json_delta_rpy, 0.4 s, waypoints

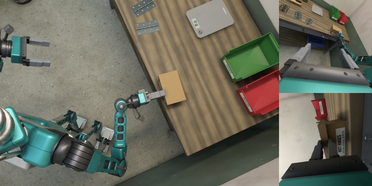R 413 -439 72, 60 -79 -9, -5 7 -100, 21. L 366 64 271, 35 -79 -50, -78 -54 32, 94. Camera 228 -395 1106, 14 6 -99, 36 -93 0

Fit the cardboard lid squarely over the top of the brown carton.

{"right": {"position": {"x": -0.2, "y": 0.5, "z": -10.2}, "rotation": {"roll": -2.2, "pitch": -1.6, "yaw": 0.0}, "grip": 0.21}}
